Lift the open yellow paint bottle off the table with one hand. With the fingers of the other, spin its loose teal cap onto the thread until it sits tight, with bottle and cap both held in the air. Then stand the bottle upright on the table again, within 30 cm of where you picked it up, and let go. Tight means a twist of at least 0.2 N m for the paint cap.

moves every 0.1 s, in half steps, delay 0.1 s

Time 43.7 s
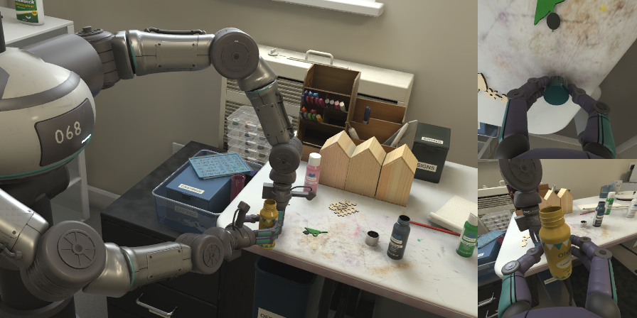C529 R520636444567514573573500432025t500481595i508518596m492518596e450611381 L529659474500600500489500401020t500516595i508486596m492483597e500569478

L500464500500484500500m500523490
L498434499500472500500
L496408495500462500500e482418501
L494396488500454500500e475412496
L493394479500452500500e468412485
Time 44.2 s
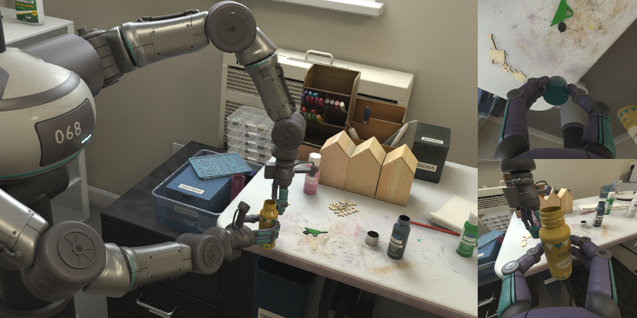C529 R520636444567514573573500432025t500481595i508518596m492518596e450611381 L529644473500600500513500401020t500516595i508486596m492483597e498557478

L490396467502452501500e465418470
L485406451502452501500
L478426430500452500500
L474448413500454500500
L474476413500458500500
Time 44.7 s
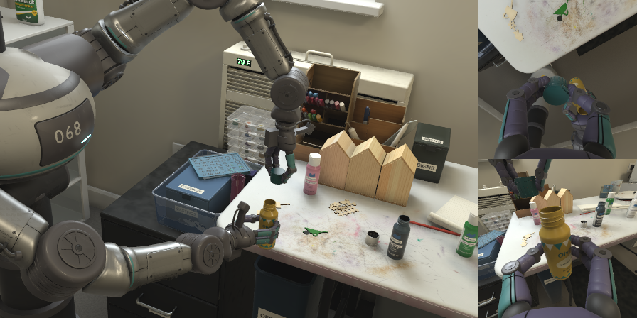C529 R520636444567514573573500432025t500481595i508518596m492518596e450611381 L524619458500600500558500418020t500516595i508486596m492483597e487535465

L478500424500464500500
L485512448499476502500
L491514470499486502500
L497508488500492500500
L498504496
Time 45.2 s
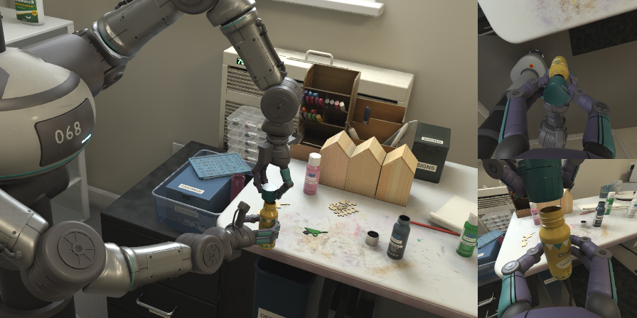C529 R520636444567514573573500432025t500481595i508518596m492518596e450611381 L521621446500600500573500432020t500516595i508486596m492483597e486535455

hold
hold
R499500502506500502500 L502502501
R498500503509500505500 L503506502
R498500503508500503500 L503512502
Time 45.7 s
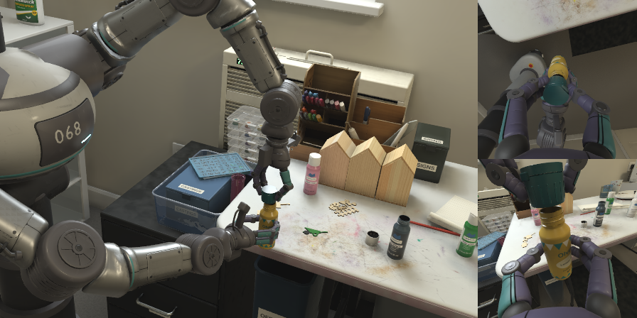C529 R520636444567512573573503432025t500481595i508518596m492518596e450611381 L521621446500600500573500432020t500516595i508486596m492483597e486536454

L502514501
R500498500 L500516500
L500514500
L500510500
Rt500533479i500472487m500473487
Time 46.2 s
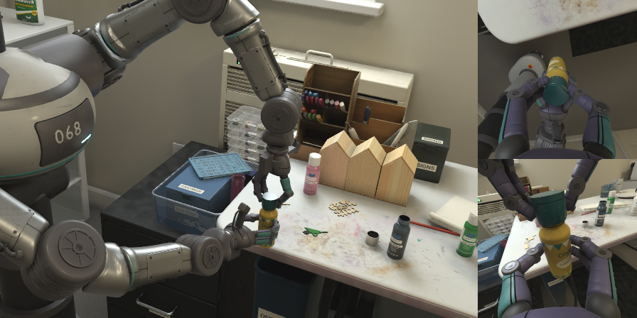C529 R520636444567512573573505432025t500481595i508518596m492518596e450611382 L521625446500600500573500432020t500516595i508486596m492483597e488538454

L500502500
hold
hold
Lt500474486i500520490m500525488
hold
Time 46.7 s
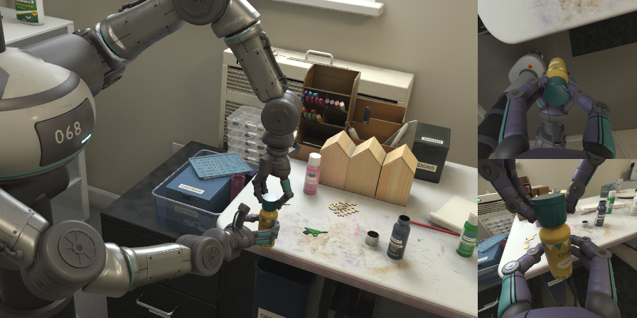C529 R520636444567512573573504432025t500482595i508518596m492518596e449611382 L521625446500600500573500432020t500516595i508486596m492483597e488539454

Li500520491
Lm500524489
Lt500473485i500521490m500525488
Lt500470481i500523488m500528486
Lt500468478i500525486m500530483
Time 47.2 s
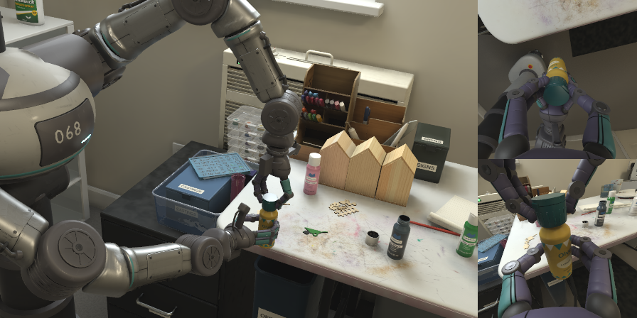C529 R520636444567512573573505432025t500482595i508518596m492518596e449611382 L521625446500600500573500432020t500516595i508486596m492483596e488539454

hold
hold
hold
L498500499498514499500
L498500499498534499500
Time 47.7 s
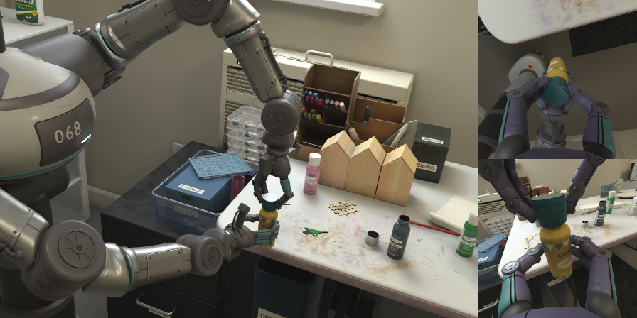C529 R520636444567512573573505432025t500482595i508518596m492518596e449611382 L521625446500600500573500431020t500516595i508486596m492483596e488539454

R499498502 L498500499500560500500e507502523
L500500500500584500500
L500502500500598500500
L498502499500604500500
L498500499500606500500
